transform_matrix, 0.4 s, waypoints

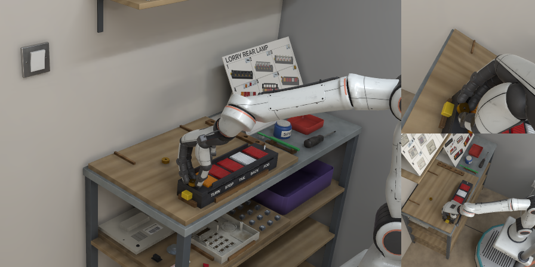R 580 223 92, 0 1 -100, 100 -7 0, 12, tips 18 50 176, 35 84 178, 8 83 177, -14 61 80, -31 59 72. Camera -462 1258 969, 63 -63 -45, -68 -73 7
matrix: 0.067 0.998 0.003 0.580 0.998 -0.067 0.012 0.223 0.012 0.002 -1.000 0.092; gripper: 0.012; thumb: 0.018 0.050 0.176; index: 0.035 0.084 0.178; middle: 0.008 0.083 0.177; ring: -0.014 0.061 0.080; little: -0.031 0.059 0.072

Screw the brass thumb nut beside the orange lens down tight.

matrix: 0.284 0.959 0.004 0.580 0.959 -0.284 0.004 0.224 0.005 0.003 -1.000 0.092; gripper: 0.000; thumb: 0.032 0.077 0.166; index: 0.031 0.068 0.172; middle: 0.008 0.070 0.171; ring: -0.014 0.061 0.079; little: -0.030 0.060 0.072
